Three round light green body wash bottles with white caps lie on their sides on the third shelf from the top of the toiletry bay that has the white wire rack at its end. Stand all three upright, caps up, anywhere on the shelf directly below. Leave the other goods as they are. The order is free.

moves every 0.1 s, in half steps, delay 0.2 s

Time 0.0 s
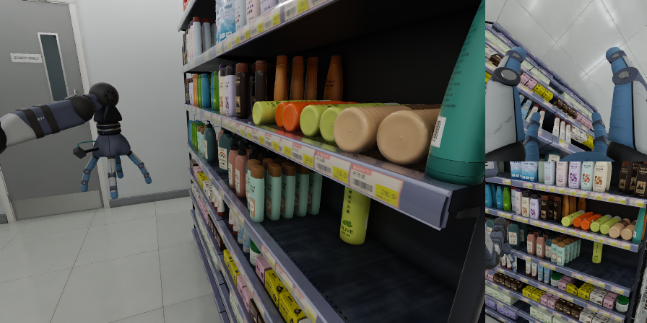C516 R408567425500600500466500594150t500414647i586500647m500586647r414500647e371522372

hold
B501505500
B505517500
B510533500
B513543500
B513545499
B511538499
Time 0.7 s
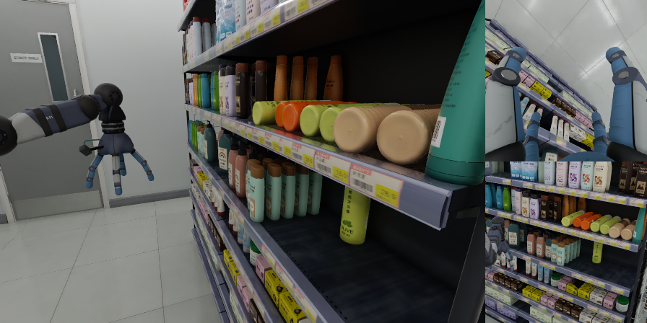C516 R408567434500600500466500594150t500414647i586500647m500586647r414500647e370522380

B507524500
hold
hold
hold
hold
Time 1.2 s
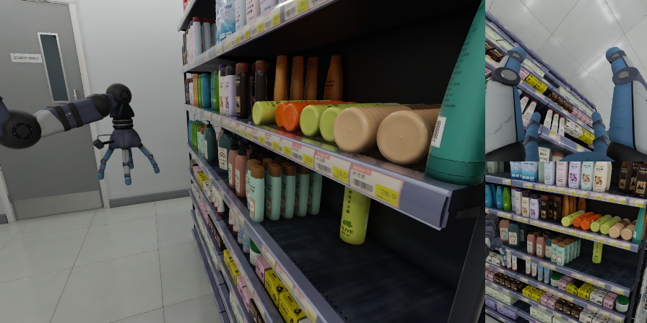C516 R407567448500600500466500594150t500414647i586500647m500586647r414500647e369522397

hold
hold
R500502500
R500512500e500512500
R500526500e500528500
R500540500e500540500
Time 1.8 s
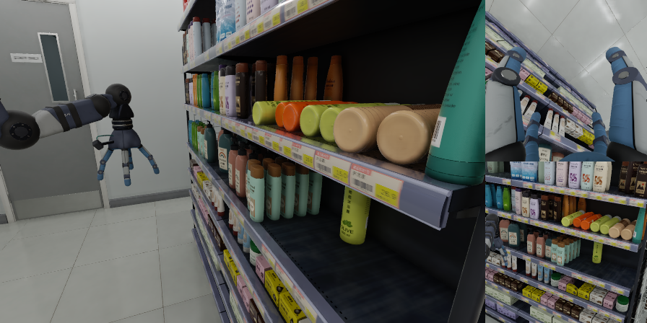C516 R407568448500600500466500594150t500414647i586500647m500586647r414500647e369523396

R500550500e498544499
R500552500e499544497
R500546500e498542499
R500540500e500540500
R500540500e500540500
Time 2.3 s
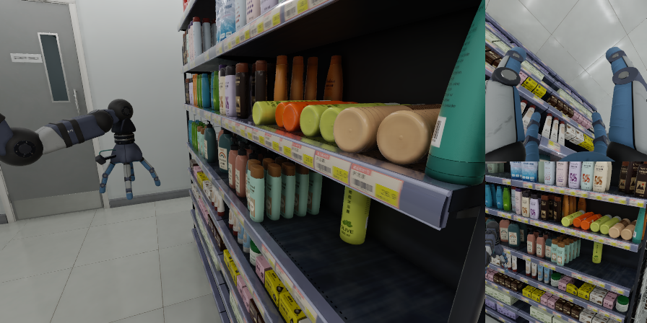C516 R407580448500600500466500594150t500414647i586500647m500586647r414500647e369534396

R500538500e500540500
R500540500e500540500
R500538500e500540500
R500536500e500540500
R500526500e501538503
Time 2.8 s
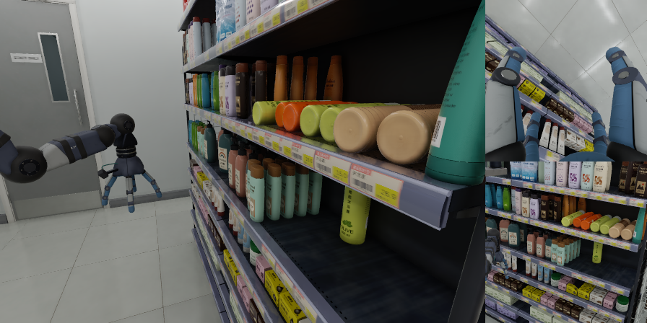C516 R407590448500600500466500594150t500414647i586500647m500586647r414500647e369543396

R500512500
hold
hold
hold
hold
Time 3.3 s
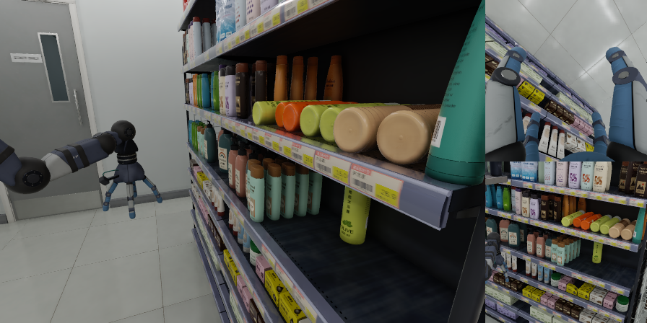C516 R407594448500600500466500594150t500414647i586500647m500586647r414500647e369550396

R519488502504504495500t500501500i499500500m500499500r501500500
R540472503510510493500t500505500i495500500m500495500r505500500
R561456502514514489500t500508500i492500500m500492500r508500500
R572446498518518486500t500510500i490500500m500490500r510500500
R576442493518520484500t500510500i490500500m500490500r510500500
R579438491519520482500t500508500i490500500m500490500r510500500
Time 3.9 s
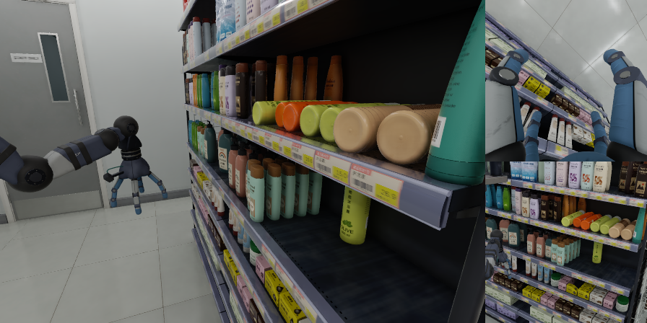C516 R415589449505600506472495596145t500419647i580500647m500580647r420500647e372549396

R577438487519518482500t500506500i490500500m500490500r510500500
R572438483518518484500t500505500i489500500m500489500r511500500
R570436477517518483500t500506500i489500500m500489500r511500500
R569434475517518482500t500507500i489500500m500489500r511500500
R566436471517518482500t500508500i489500500m500489500r511500500
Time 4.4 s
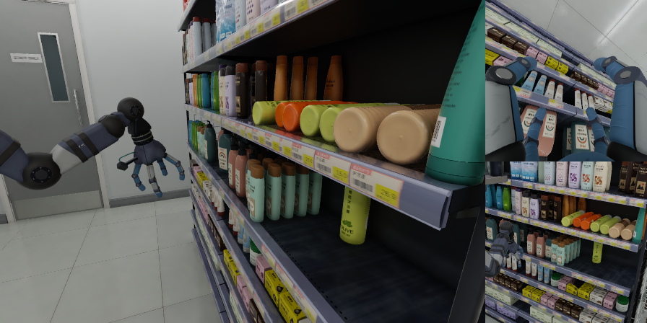C516 R438570446524594522489480597114t500433647i563500647m500563647r437500647e381545393

R564434468517518483500t500508500i489500500m500489500r511500500
R561432464515518483500t500508500i489500500m500489500r511500500
R558432461515518483500t500508500i488500500m500488500r512500500
R555432457515516483500t500508500i488500500m500488500r512500500
R554432455516516481500t500509500i488500500m500488500r512500500
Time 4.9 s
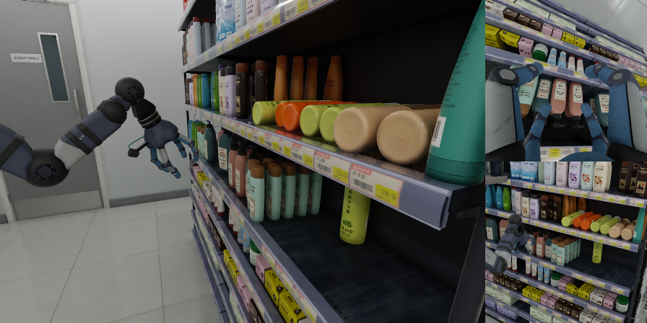C516 R454554438541586530500467594089t500444647i548500647m500549647r452500647e387543389

R551432451514518480500t500510499i494500499m500494499r506500499
R546430449513518482500t500511499i495500499m500495499r505500499
R544428448513516482500t500511500
R541430446513516482500t500502500i495500499m500495499r505500499
R536430442512516479500t500509497i482500494m500482494r518500494
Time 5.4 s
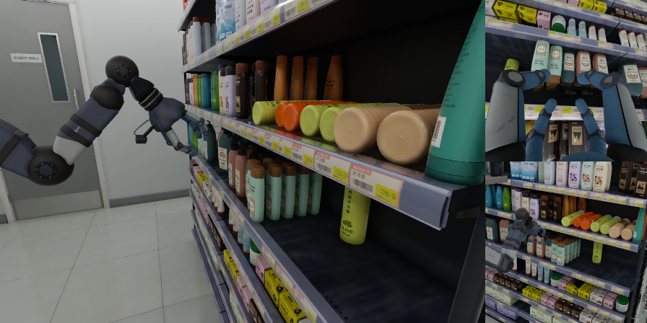C516 R470532424562571533508453588058t500460646i534500646m500534646r466500646e395539383

R531432442512516479500t500502500i500500501m500500501r500500501
R524442449510514483500t500503500i499500500m500499500r501500500
R519454460508510488500t500500502i509500503m500509503r491500503
R513470473506508492500
R506482483
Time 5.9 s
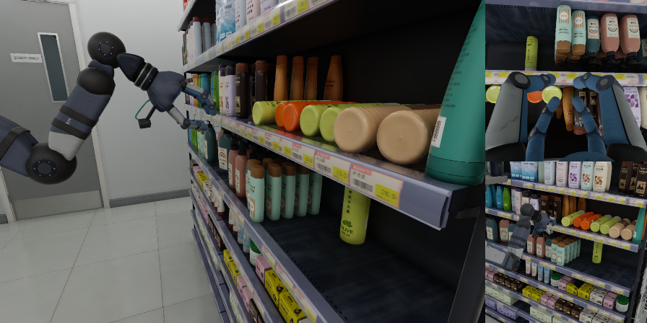C516 R478515411576557531510443581045t500466646i528500645m500528645r472500645e399537379

R502492492501502498500
hold
hold
hold
R520498505497500505500
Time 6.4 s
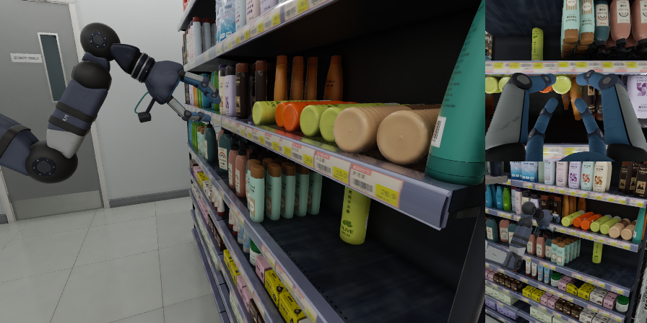C516 R480511406579553529511440579050t500467647i533500647m500533647r467500647e401536377

R544494510494502513500
R569486512493502519500
R581486516491502524500
R586486518490502526500
R585486517491502524500
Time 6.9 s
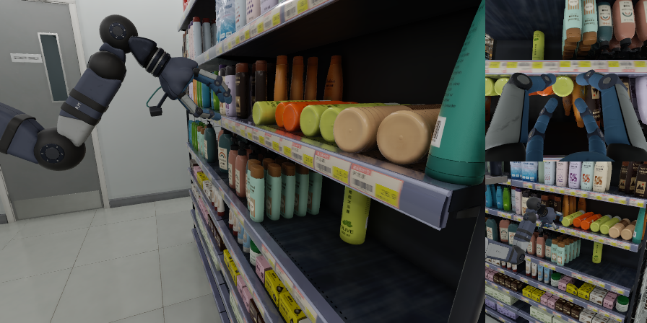C516 R489510408575561527517444581050t500467647i533500647m500533647r467500647e407527379

R571492518493502521500
R558500518495500515500
R540512514498500510500
R526518510497500505500
R514522504499500502500
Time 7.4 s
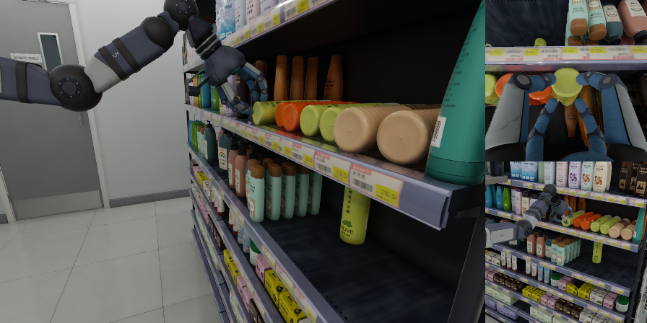C516 R509508413560577521529455585050t500467647i533500647m500533647r467500647e418496382

R504522500
R499522497
R496518498m500497500
R491516496m500496500r503499500
R482516492m501495500
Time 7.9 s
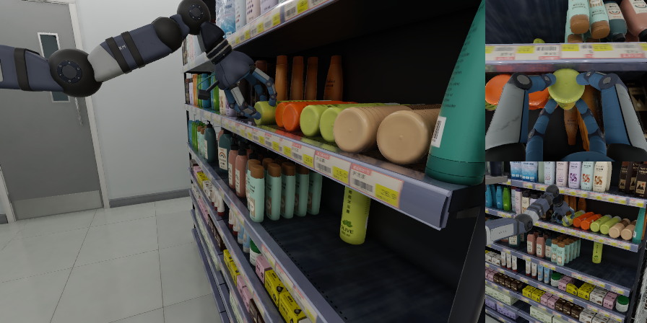C516 R512511414559578520529456585053t500467647i533500647m500537647r464501647e419493382

R470514488501500498500m502493499r505498499
R461514484503500495500m503492498r506498499
R457514484502500492500m503491498r507498498
R458512485502500492500m503491498r508498498
R461510484503500495500m503490498r508498498
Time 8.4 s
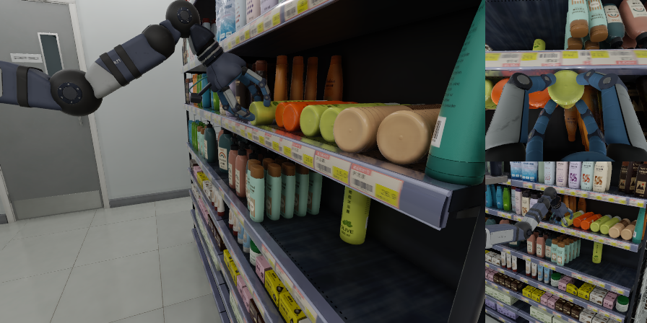C516 R507512412562575522527453584054t500467647i533500647m499537648r463501647e417503381

R465508486502500496500r508498498
R470506488m502490497r509498498
R477504492t500498500i501501500m502492497r507499498
R486502496t500495499i505502499m502496497r503499498
R495500497t500492500i508503500m501501498r497500499
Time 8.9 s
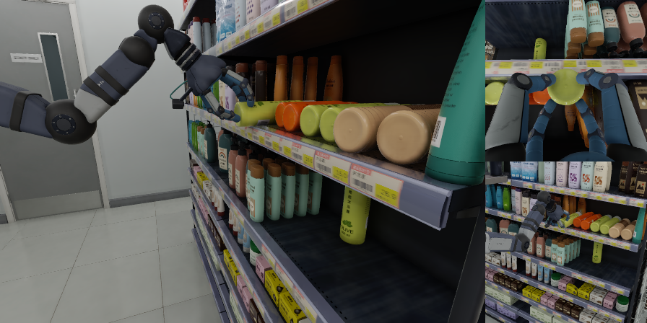C516 R498512409567570523524450583052t500467647i534499647m500535647r465499647e413516380

R498500499t500490500i513503500m500506499r491500499
R498498499t500489500i513501500m500512500r486501500
R500496500t500489500i511499500m499516501r485501501
Rt500489500i510499500m499516501r485501501
Rt500490500i509499500m499513501r488501501
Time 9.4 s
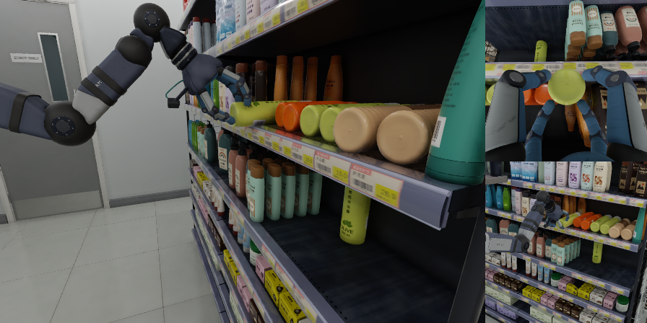C516 R497511408566571523525450583068t500456647i546501647m502540645r459499646e412516380

Rm499508500
Rr496500500
Ri501500500
R502500501
R510502502
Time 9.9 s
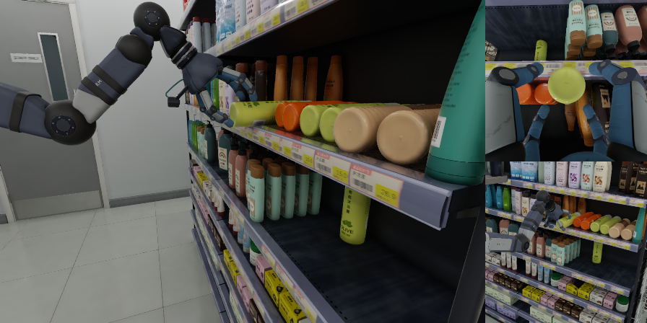C516 R497511408567571523525450583099t500442647i558500647m500557646r443500647e413516380

R521502507
R536502512
R549500518t500502500i498500500m500498500r501500500
R556498522501500498500
R554498521t500505500i492500500m500492500r507500500
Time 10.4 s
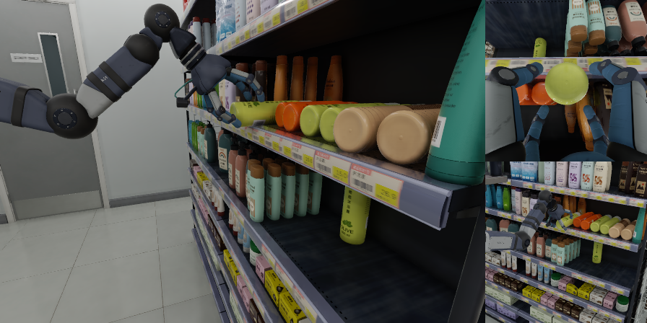C516 R503511410566571523525450583099t500442647i558500647m500558646r442500647e414513380

R533498513t500501500i498500500m500498500r502500500
Rt500503500i496500500m500496500r504500500
Rt500499500i502500500m500502500r499500500
Rt500501500i498500500m500498500r501500500
Rt500504500i496500500m500496500r505500500
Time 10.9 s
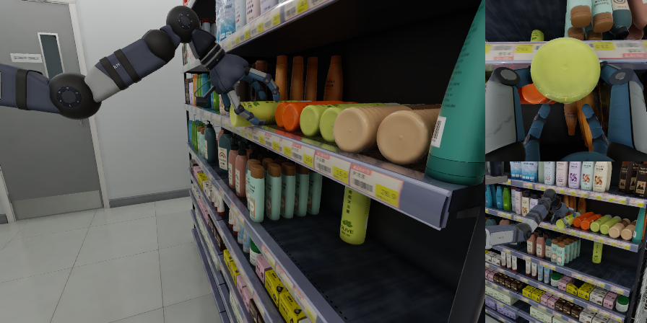C516 R512511414567571523524450583091t500446647i553500647m500553646r446500647e417503381

Rt500505500
Rt500501500i499500500m500499500r501500500
Rt500504499i494500499m500494499r505500499
Rt500505499i492500499m500492499r507500499
Rt500506499i491500499m500492499r507500499
R496496498t500506499i491499499m500494499r506500499
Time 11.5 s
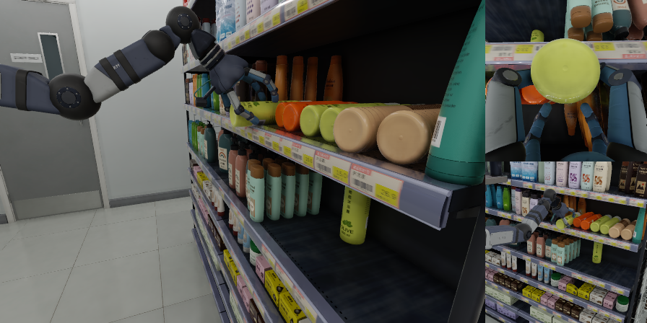C516 R512511414567571523524450583082t500450646i550500646m500548646r452500647e417503381

R489492495t500505500i492498499m500498500r502500500
R482492492t500503500i494498500m500501501r499500500
R475496488i495497500m500503501r497500501
R472498489t500502500i496498500m500503501
R472498489r497500500
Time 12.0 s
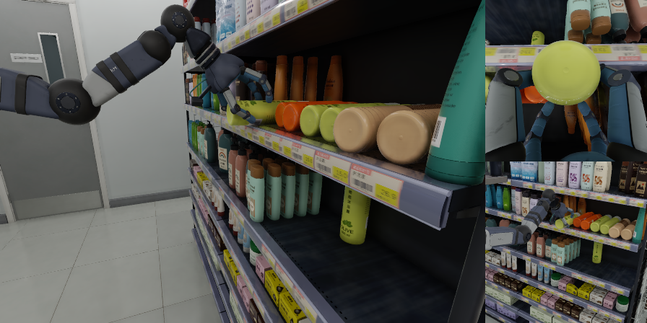C516 R509511413567571523524450583075t500451647i549501647m500542646r457500646e416506381

R472498489t500502500i496499499m500502500
R472500489m500502500r498500500
R483496494t500502500
R495496497
Ri497499500r499500500
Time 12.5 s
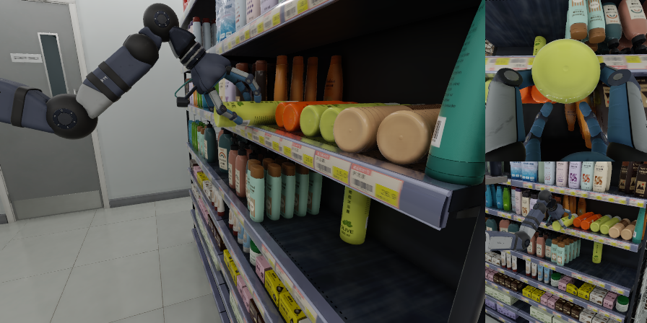C516 R501511410567570523524450583079t500450647i550500647m500545646r453500646e414513380

R500498500t500503499i495499499m500499500r501500500
R500500500499500502500t500505499i492499499m500497500r503500500
R496510498498500504500m500496500r504500500
R491520496497500505500m500498499
R488526497498500508500t500503500i495498500r500500499
R490528498498500510500t500502500m500502500r498500500
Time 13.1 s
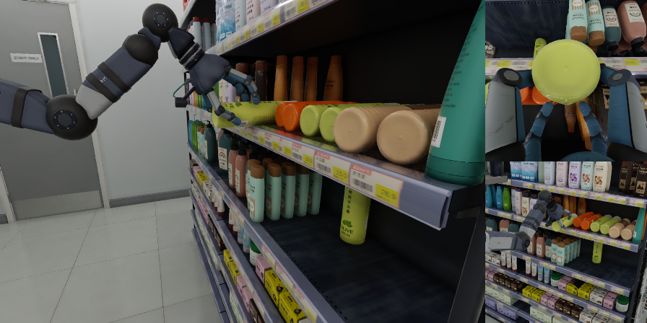C516 R500512410566572523525451583076t500451646i549501647m500543646r456500646e414514380

R493528497495500511500t500501500i497497500m500503501
R495530496495500511500i498497500r498501501
R496530498497502512500i499497499m498499500
R498528499497502512500
R500518500497500507500
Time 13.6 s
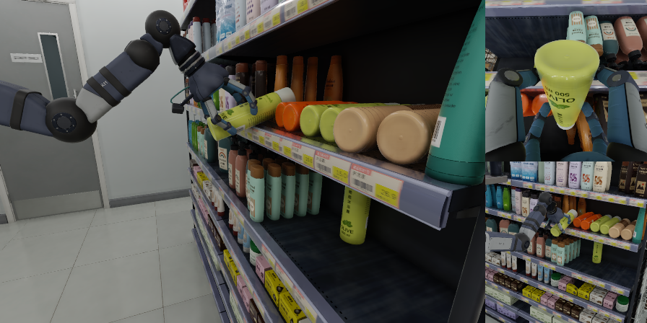C516 R498518409561577521528455584082t500451647i547502647m502549647r450498647e413515380

Rt500504500i496497500m495491500r510504499
Rt500507499i492497499m494485498r514506497
Rt500508499i489498499m494484498r516506497
Rt500509498i488498498m493485497r515507497
Rt500508499m492486497r513508498
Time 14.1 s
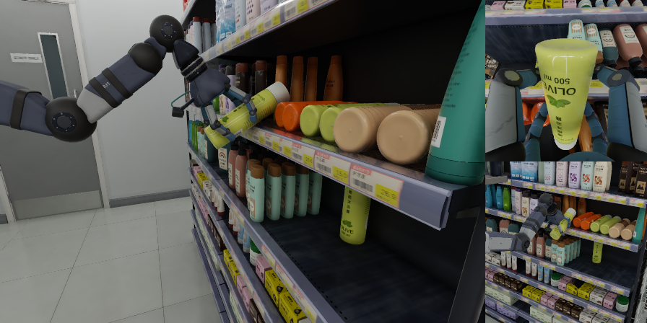C516 R498521409558579519530457585080t500452647i547501647m503548647r452498646e413515380

Rm491486497
Ri490497498
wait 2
R495492497503500493500t500510499i486497498m490481496r519510496
R489490495506500483500t500510498i486497497m490480495r520510495
R485498495507500475500m489481495r519511495
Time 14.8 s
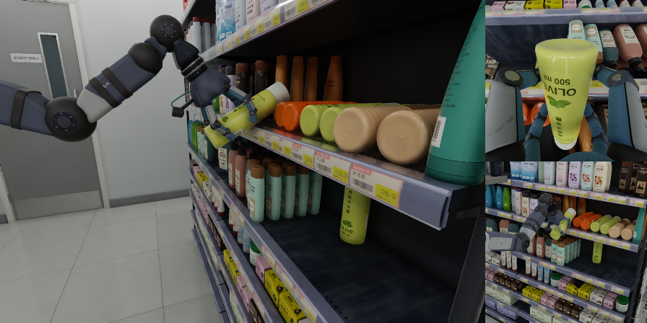C516 R498521409558579520530457585080t500452646i547501646m502548646r451498647e413514380

R483510494511500467500r519511496
R481518493514500465500
R482522492514500465500
R483522494512500464500
R483524494512500464500
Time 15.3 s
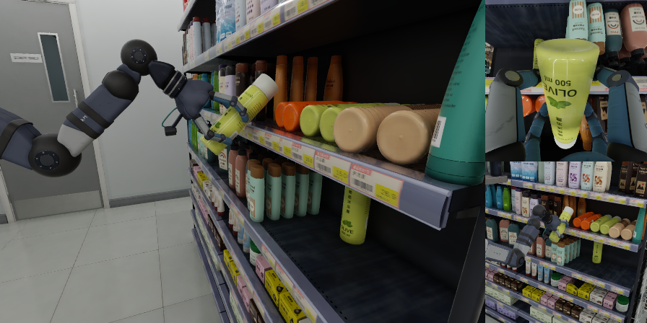C516 R494523407576559526517443580078t500453646i546502646m502548646r452498646e404532377

R484528492512500466500
R484534492512500464500
R483548494512500464500
R481564493512500464500
R481570493512500464500
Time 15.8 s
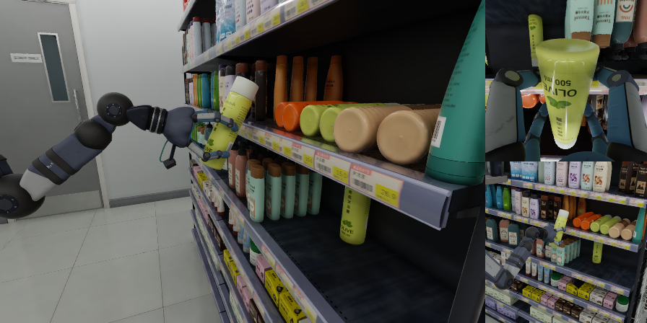C516 R490531406591528531496432573078t500453646i546502646m502548646r452498646e385552370

R481572493512500464500
R481572493512500466500i487496498
R477574492510500469500
R474580490507500479500
R470588488503502488500
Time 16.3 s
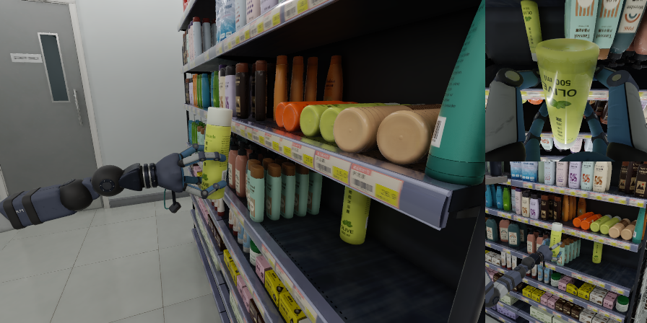C516 R484550404595495532474429566078t500453646i546502646m502547646r452498646e364563363

R470590488502502492500
R471584491501500494500
R483550494
hold
hold
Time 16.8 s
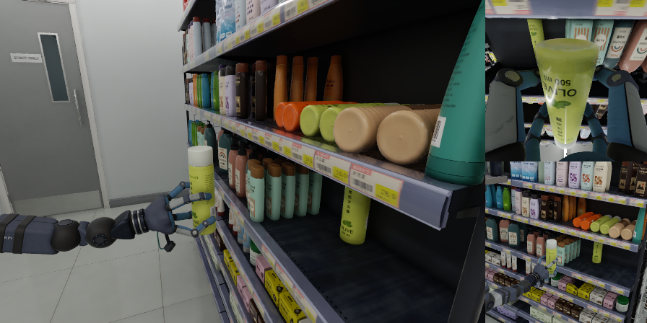C516 R476574401594486532468431564078t500453646i546501646m502547646r452498646e356565360

hold
hold
hold
R503498499
hold
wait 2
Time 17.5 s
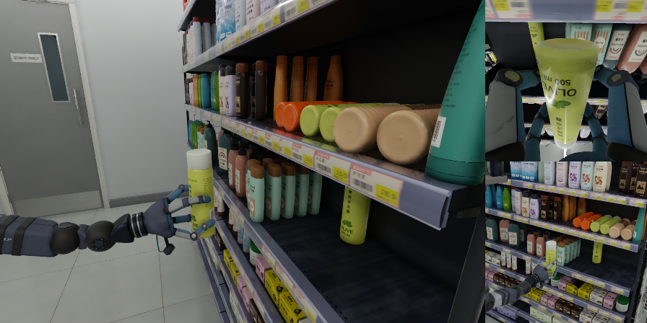C516 R476574401594485532468431564078t500453646i546501646m502547646r452498646e356565360

B503497500
B511490500
R504496500 B523481500
B533472501
B540466501
B543463500
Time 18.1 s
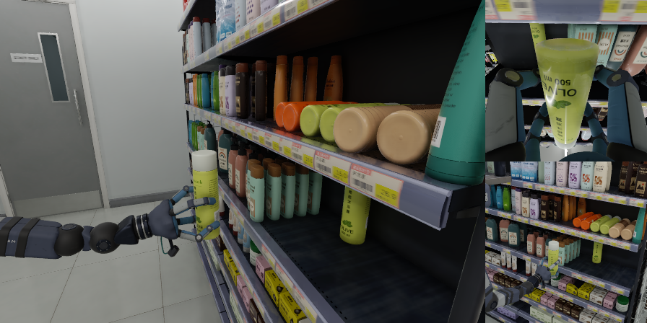C516 R481574399594486531468431564078t500453646i546501646m502547646r452498646e362565358

B542465500
B537469501
B528477501
B516486500
hold
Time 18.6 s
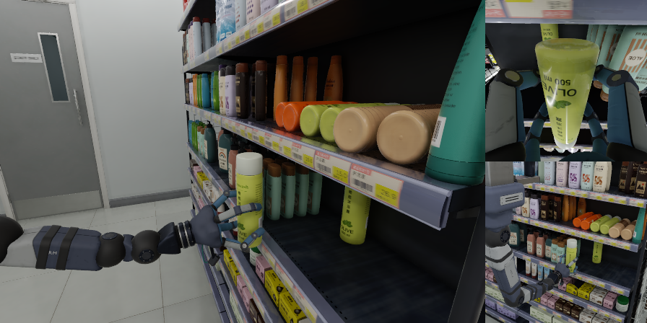C516 R509574389594485532467431564078t500453646i546501646m502547646r452498646e389565348

hold
hold
hold
hold
hold
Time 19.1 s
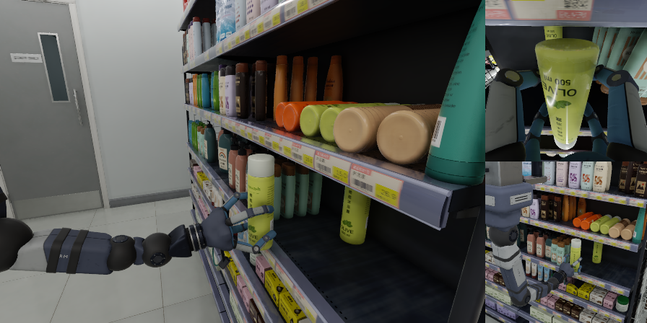C516 R513574387594485532467431564078t500453646i546501646m502547646r452498646e394565346

R487498505500498500500
R476498509501496498500
R486500516501496498500
R512498521
R544496525501498498500
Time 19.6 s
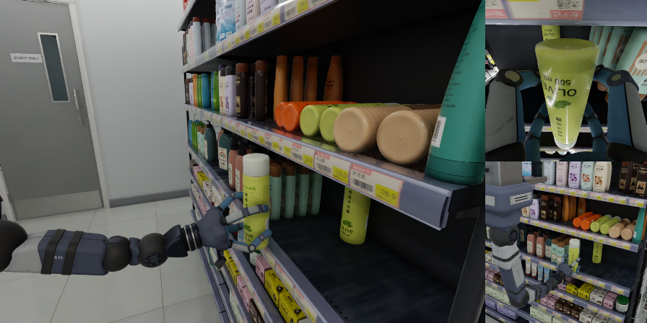C516 R510574388593485533466431563078t500453646i546501646m502547646r452498646e392566346

R563498525
R567500522
R558502523
R539510516
R523512508
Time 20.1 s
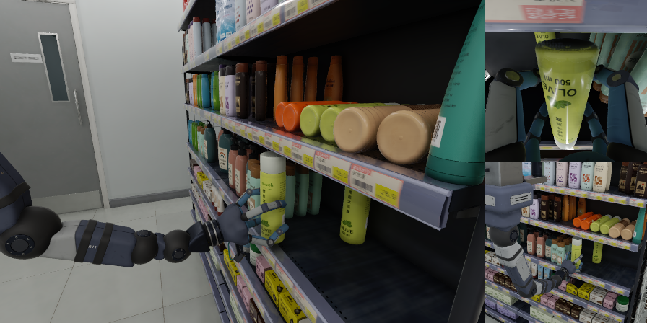C516 R523575395592483534464431563078t500453646i546501646m502547646r452498646e405562351

R510516502
R504516502
R502510501499500502500
hold
Ri490496498m490480496r518509496
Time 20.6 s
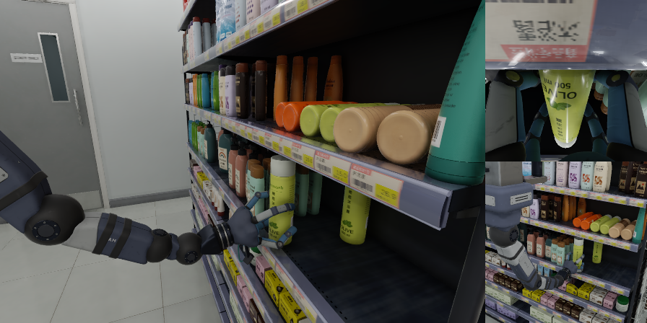C516 R528578396592483534464431563078t500454646i545502646m502548646r452499646e414557354

hold
R500498500500500500500
hold
R500500500
hold
R500498500
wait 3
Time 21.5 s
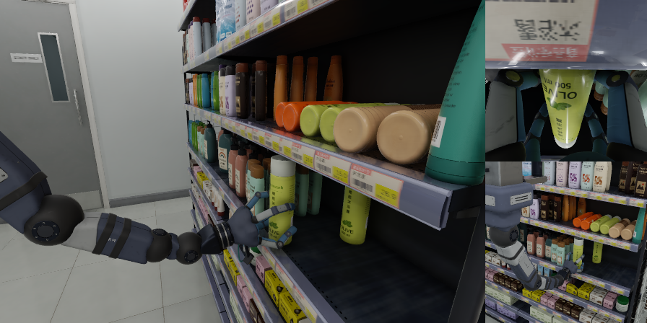C516 R528578396592484534464431563078t500454646i545502646m503548646r452498646e414557354

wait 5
R500500500t500504499i494498499m497489498r510503498
Rt500501500i499500500m499499500r501501500
Rt500499500i501500500m500501500r499500500
Rm499501500r499501500
Rt500499500i500499500r499501500
Rt500499500i501499500m499501500r499501500
Rt500496500i504499500m499504500r495501500
Rt500491500i511498500m497509500r491502500
Rt500487500i514498500m497512500r488502500
Rt500491501i509499500m498507500r493501500
Rt500496501i504499500r497501500
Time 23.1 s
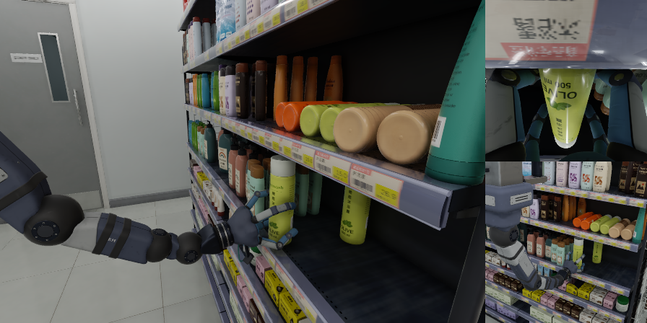C516 R528578396592484534464431563094t500446646i554501647m502556646r444499647e414557354

hold
R493502497m500499500
R477504492
R458502485
R443496480
R438484477499500506500
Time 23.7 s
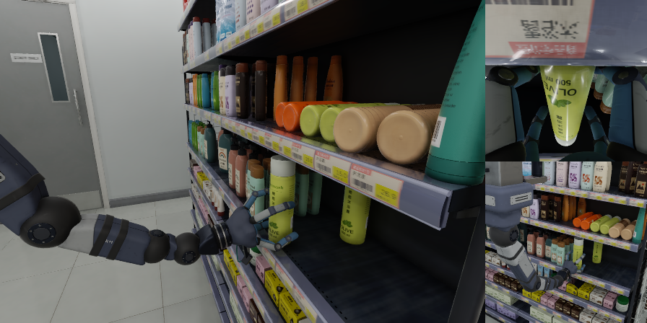C516 R525578395592484534464431563105t500440647i560500647m500560646r439500647e408560352

R438466477495500515500
R441448479492500521500t500502500i498500500m500497500r502500500
R453430482493500523500t500506500i494500500m500494500r506500500
R466414488493500523500t500509500i491500500m500491500r509500500
R481404493492500523500t500510500i489500500m500489500r511500500
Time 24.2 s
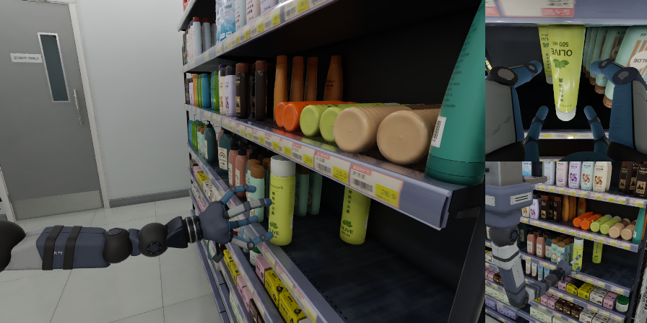C516 R510572390594495535472430565104t500440647i560500647m500559646r440500647e389566345

R489400495492500523500t500510500i489500500m500488500r512500500
R491396496492500521500t500510500i488500500m500488500r512500500
R491398496492500521500t500510500i488500500m500488500r512500500
R496400498492500521500t500511500i488500500m500489500r512500500
R502400501491500520500t500506500i495500500m500495500r505500500
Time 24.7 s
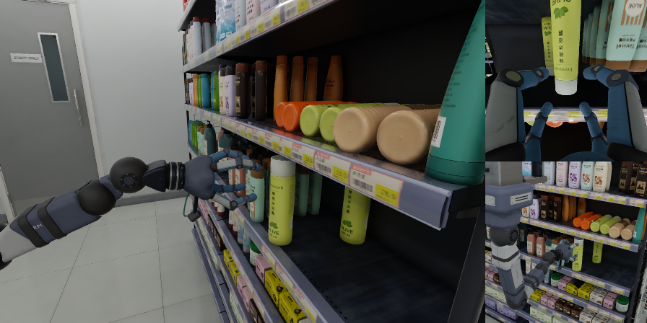C516 R504547388592517534487430570074t500454647i545500647m500545646r455500647e389566345

R505402503491500520500t500506500i495500500m500495500r505500500
R505402503492500521500t500504499i495500499m500496499r504500499
R506400501492500521500t500501500i499500500m499500500r501500500
R505412504493500519500t500501500i499500500m500500501r501500500
R504448502495500511500
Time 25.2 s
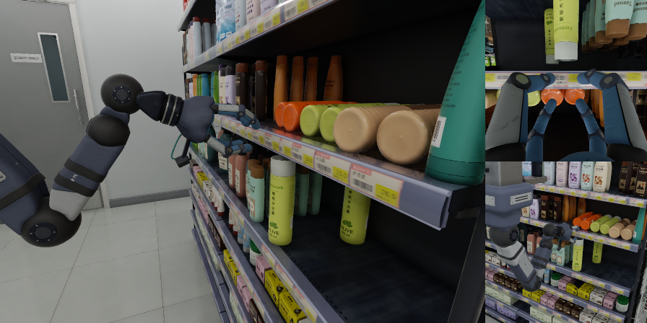C516 R503521387587537532500434575052t500466647i534500647m500534646r466500647e416556355

Rm500499500r501500500
R500500500499500502500
hold
hold
hold
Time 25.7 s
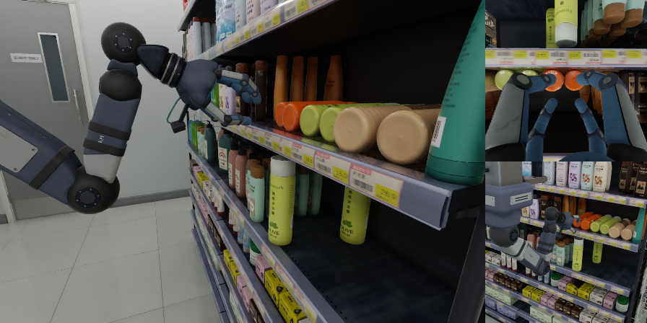C516 R503510388584545531506437578050t500467647i533500647m500533647r467500646e430545360

hold
B496496500
B487487500
B475475500
B466466500
B462462500
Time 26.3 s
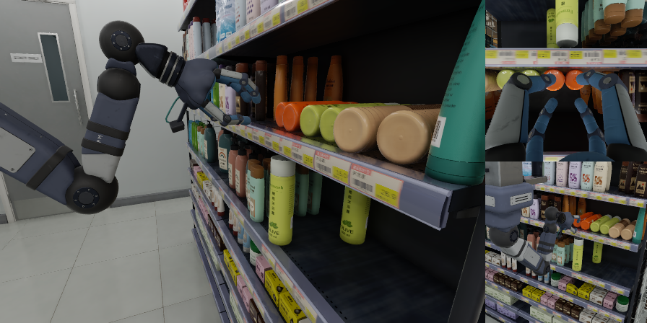C516 R502510385584545531506437577050t500467647i533500647m500533646r467500646e429545358

B463463500
B468468500
B477477500
B488489500
hold
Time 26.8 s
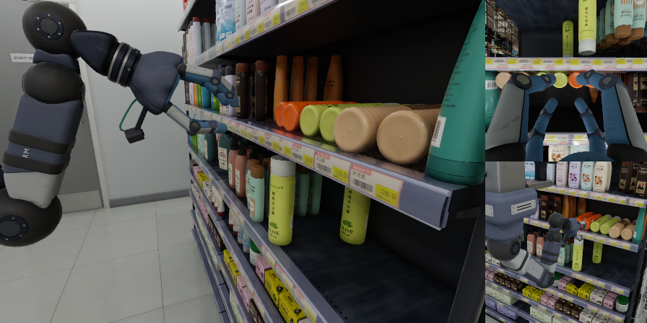C516 R491510360584546531506437578050t500467647i533500647m500533646r467500646e418545334

hold
hold
hold
hold
R521498508497500505500
